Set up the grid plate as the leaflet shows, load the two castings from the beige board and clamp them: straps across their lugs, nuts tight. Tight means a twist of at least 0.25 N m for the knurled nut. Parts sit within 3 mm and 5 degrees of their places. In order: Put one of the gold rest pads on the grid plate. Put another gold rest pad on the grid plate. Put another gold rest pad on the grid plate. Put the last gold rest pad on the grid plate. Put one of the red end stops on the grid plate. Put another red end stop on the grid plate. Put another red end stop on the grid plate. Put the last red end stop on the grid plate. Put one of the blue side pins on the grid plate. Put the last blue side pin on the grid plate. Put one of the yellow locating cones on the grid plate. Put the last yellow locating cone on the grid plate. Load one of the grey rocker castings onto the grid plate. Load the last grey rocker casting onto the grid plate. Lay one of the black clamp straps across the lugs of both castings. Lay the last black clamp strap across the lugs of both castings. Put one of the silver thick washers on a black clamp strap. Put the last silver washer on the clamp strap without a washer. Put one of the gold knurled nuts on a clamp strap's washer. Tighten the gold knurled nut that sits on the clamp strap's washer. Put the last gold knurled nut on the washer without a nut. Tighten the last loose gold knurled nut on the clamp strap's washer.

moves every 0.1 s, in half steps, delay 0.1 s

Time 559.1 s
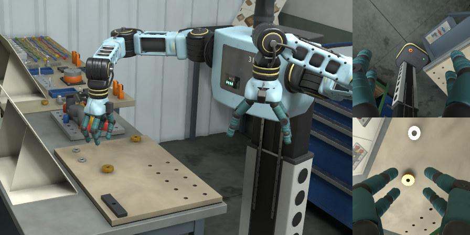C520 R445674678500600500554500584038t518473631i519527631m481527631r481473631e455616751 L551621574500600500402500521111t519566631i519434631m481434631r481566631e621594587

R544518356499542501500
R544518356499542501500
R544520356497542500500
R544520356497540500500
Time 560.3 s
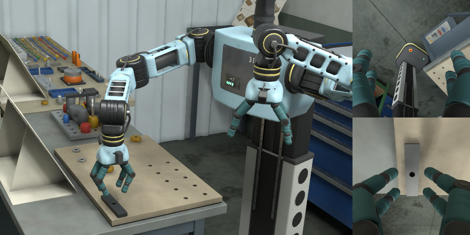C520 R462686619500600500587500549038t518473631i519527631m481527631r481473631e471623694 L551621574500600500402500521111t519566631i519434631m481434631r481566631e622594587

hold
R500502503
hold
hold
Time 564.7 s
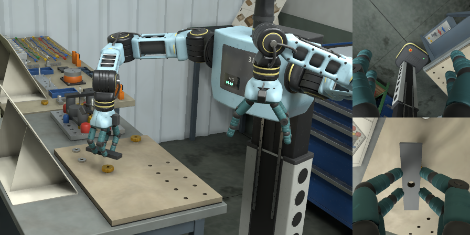C520 R448679681500600499543501590023t518481631i519519631m481519631r481481631e457616757 L551621574500600500402500521111t519566631i519434631m481434631r481566631e622594587

R464470652501450499500
R464472652501450499500
R464472652503450500500
R466472650503450500500
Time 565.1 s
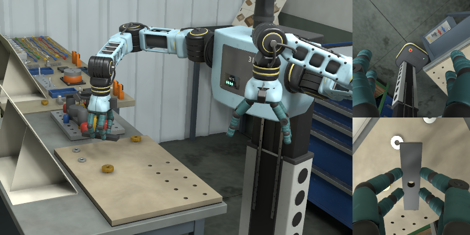C520 R442675704500600499518501598023t518481631i519519631m481519631r481481631e466612777 L551621575500600500402500521111t519566631i519434631m481434631r481566631e622594587

R466470650501450501500
R466470650501450501500
R466470650501450501500e580480572
R467470652503452500500
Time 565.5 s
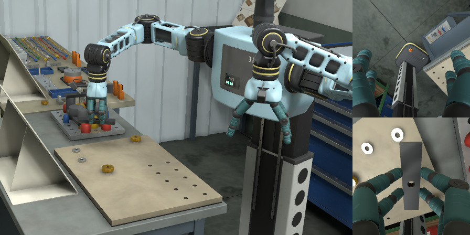C520 R437671727500600499491501600023t518481631i519519631m481519631r481481631e479607791 L551621575500600500402500521111t519566631i519434631m481434631r481566631e621594587

R466472650501452499500
R466472650501454499500
R467472649500456500500
R470474641501464501500
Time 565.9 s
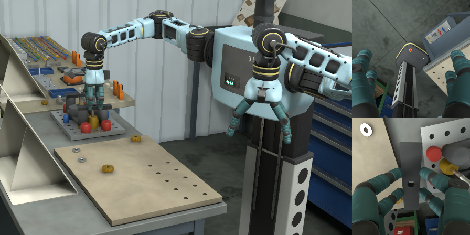C520 R431667750501600499466501594023t518481631i519519631m481519631r481481631e490605798 L551621575500600500402500521111t519566631i519434631m481434631r481566631e621594587

R474476625501474501500
R480486595e527500512
R487496565
R494502538
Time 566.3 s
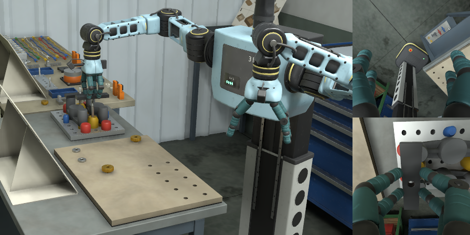C520 R427665767501600499456501590023t518481631i519519631m481519631r481481631e496604800 L551621575500600500402500521111t519566631i519434631m481434631r481566631e621594587

hold
hold
hold
hold
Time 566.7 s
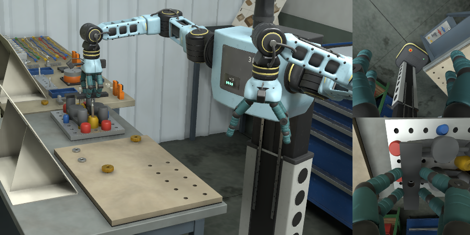C520 R427666769500600500456500590023t518481631i519519631m481519631r481481631e496604801 L551621575500600500402500521111t519566631i519434631m481434631r481566631e621594587

hold
hold
R503496497
R506496494
R506496494500498500500
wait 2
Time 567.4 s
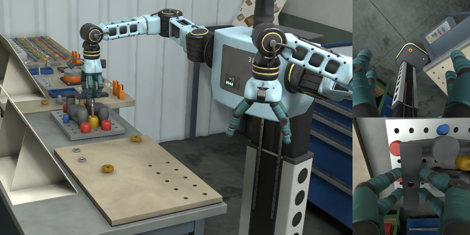C520 R427666769500600500456500590023t518481631i519519631m481519631r481481631e496604801 L551621575500600500402500521111t519566631i519434631m481434631r481566631e621594587

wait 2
R504498501
R504500504
R506506506
R506514506
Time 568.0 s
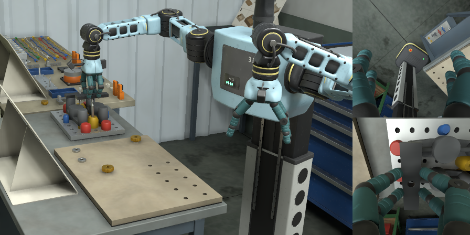C520 R427666769501600500455501589023t518481631i519519631m481519631r481481631e496604801 L551621575500600500402500521111t519566631i519434631m481434631r481566631e621594587

R506530503
R504544501
R503548500
R503542500
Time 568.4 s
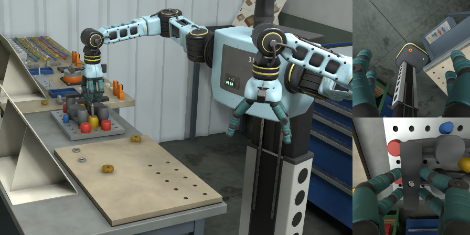C520 R427672769501600500455501589023t518481631i519519631m481519631r481481631e496604800 L551621575500600500402500521111t519566631i519434631m481434631r481566631e621594587

R504528501
hold
hold
hold
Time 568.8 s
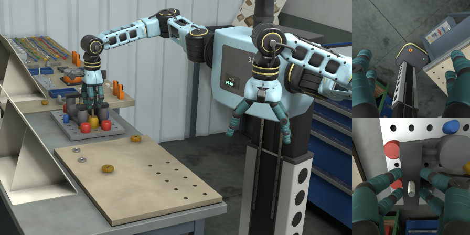C520 R428676769501600500455501589023t518481631i519519631m481519631r481481631e495604800 L551621575500600500402500521111t519566631i519434631m481434631r481566631e621594587

hold
R503498500t500508497i500486495m500486495r500514495
R503500500t500503499i500495499m500495499r500505499
Rt500499500i500501500m500501500r500499500
R503496500t500497500i500503500m500503500r500497500
R503478500t500495500i500505500m500505500r500495500
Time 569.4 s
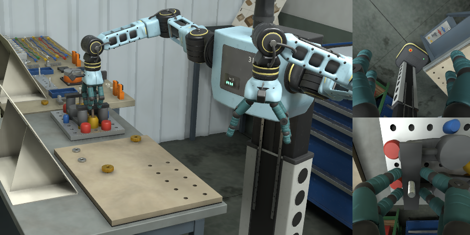C520 R428677769501600500455500589026t518479631i519521631m481521631r481479631e495604800 L551621575500600500402500521111t519566631i519434631m481434631r481566631e621594587

R501458496t500494500i500506500m500507500r500494500
R503432480t500496500m500505500r500496500e501504501
R504418459
R506422425i500501500
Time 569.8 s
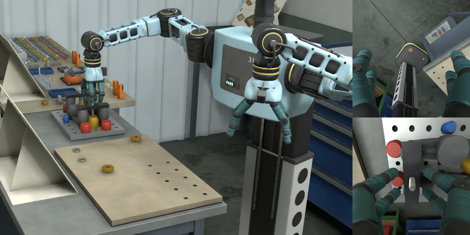C520 R428670768500600500455500589037t518473631i519527631m481527631r481474631e496604801 L551621575500600500402500521111t519566631i519434631m481434631r481566631e621594587

R507438395
R505462371
R506482358
R508500354
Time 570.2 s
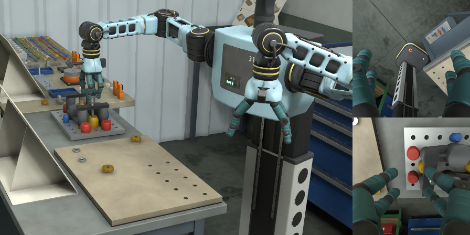C520 R428661752500600500455500589038t518473631i519527631m481527631r481473631e488605797 L551621575500600500402500521111t519566631i519434631m481434631r481566631e621594587

R509510353
R510516354
R509516353
R509518353
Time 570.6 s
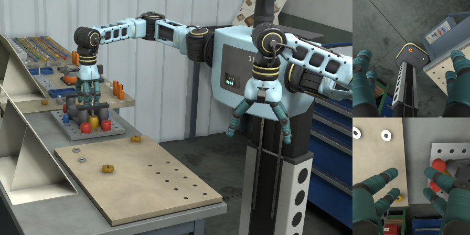C520 R428662729501600501455500589038t518473631i519527631m481528631r481473631e475607787 L551621575500600500402500521111t519566631i519434631m481434631r481566631e621594587

R509518353
R509518353
R509518353
R509518353e442520385
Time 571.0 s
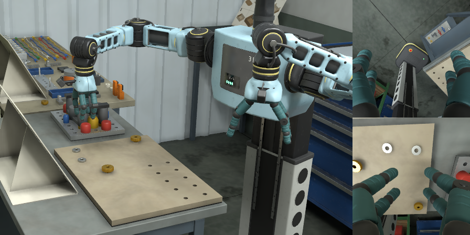C520 R429665706501600501455500589038t518473631i519527631m481528631r481473631e463612772 L551621574500600500402500521111t519566631i519434631m481434631r481566631e621594587

R508518354
R508518354
R508518354
R508520354
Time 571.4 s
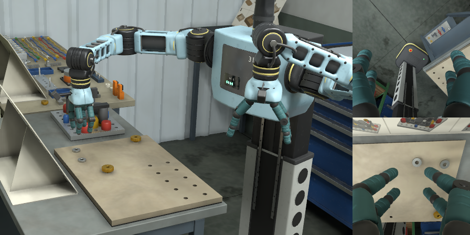C520 R430669684501600501455500589038t518473631i519527631m481528631r481473631e456614753 L551621574500600500402500521111t519566631i519434631m481434631r481566631e622594587

R506520356
R506524367
R507526381
R506526408
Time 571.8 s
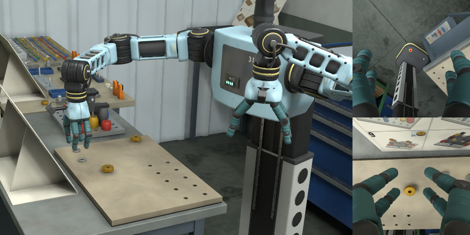C520 R430672661502600501455500589038t518473631i519527631m481528631r481473631e454617732 L551621574500600500402500521111t519566631i519434631m481434631r481566631e622594587

R503526436
R501518465
hold
hold
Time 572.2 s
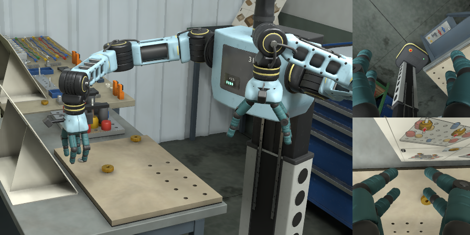C520 R431676651501600501455500589038t518473631i519527631m481528631r481473631e456618723 L551621574500600500402500521111t519566631i519434631m481434631r481566631e622594587

hold
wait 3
R500500503
R499500504
hold
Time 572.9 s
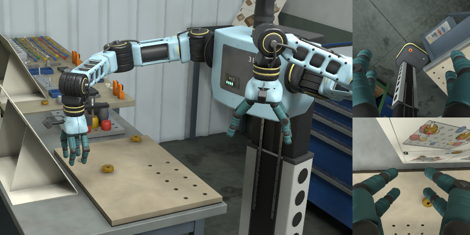C520 R431676651500600500455500589038t518473631i519527631m481528631r481473631e456618723 L551621574500600500402500521111t519566631i519434631m481434631r481566631e622594587

hold
hold
hold
B499498495
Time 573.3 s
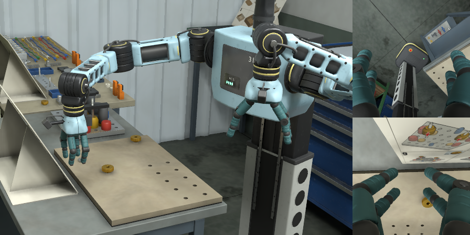C520 R430676651500600500455500589038t518473631i519527631m481528631r481473631e456618723 L551621574500600500402500521111t519566631i519434631m481434631r481566631e622594587

B496491482
B492483465
B488475449
B486471440
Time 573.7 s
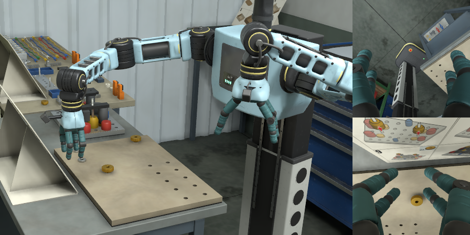C520 R424676670500600500463500593038t518473631i519527631m481528631r481473631e456618741 L538621583500600501405500530111t519566631i519434631m481434631r481566631e608594590

B485470438
B487473444
B490479456
B494487473
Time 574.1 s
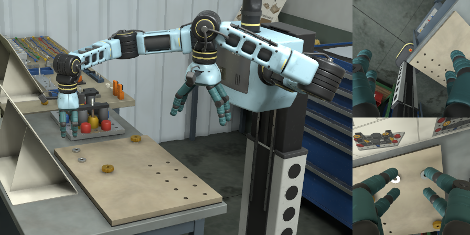C520 R416676709501600499479501598038t518473631i519527631m481528631r481473631e459618772 L514620605500600500411500545111t519566631i519434631m481434631r481566631e586594598

hold
hold
hold
hold
